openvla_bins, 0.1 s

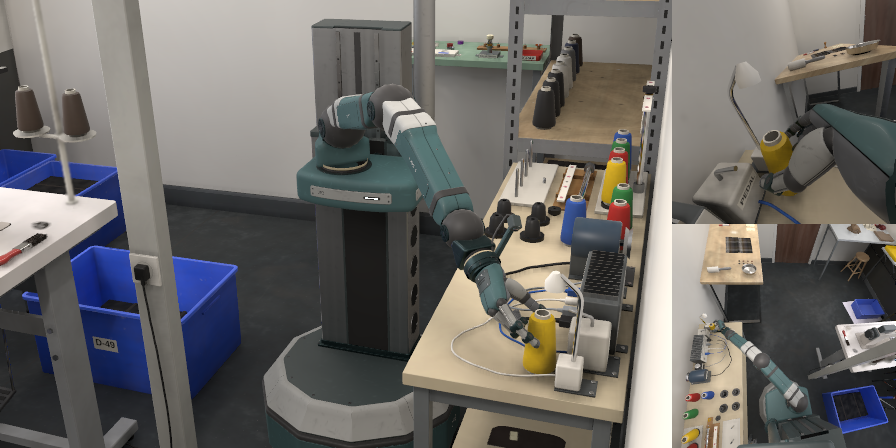R 338 175 1427, 76 64 -16, -48 37 -79, 42, tips 15 8 124, 15 86 125, 6 43 74. Base. Camera 1612, -4 -91 -41

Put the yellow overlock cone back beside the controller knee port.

128 128 128 128 128 128 88 128 128 128 128 128 128 128 128 128 128 128 128
